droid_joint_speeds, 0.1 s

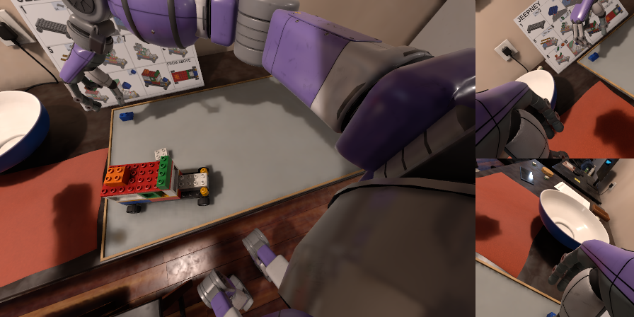R joints 117 23 -76 71 90 -62 -17, 639 -2 113, 0 0 -100, 47 88 0, 45, tips 15 17 125, 24 77 125, 6 77 126, -10 40 66. L joints 109 78 -60 111 90 -68 3, 515 303 176, 0 0 -100, -87 50 0, 24, tips 15 -27 124, 24 -67 126, 7 -66 125, -10 -40 66. Torso joints 291. Base. Head -41 61. Camera 171 -43 404, 37 -32 -87, -66 -75 0

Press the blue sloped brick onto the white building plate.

[-0.10, -0.42, 0.11, -1.05, 0.16, -0.02, -0.83, 0.54, 0.000, 0.000, 0.000, 0.000, 0.000, 0.000, 0.000, 0.000, 0.000, 0.000, 0.000, 0.000, 0.00, 0.00, 0.00, 0.00, 0.00, 0.00, 0.00, 0.75, 0.000, 0.000, 0.000, 0.000, 0.000, 0.000, 0.000, 0.000, 0.000, 0.000, 0.000, 0.000, 0.000, 0.000, 0.000, 0.00, 0.00, 0.00]
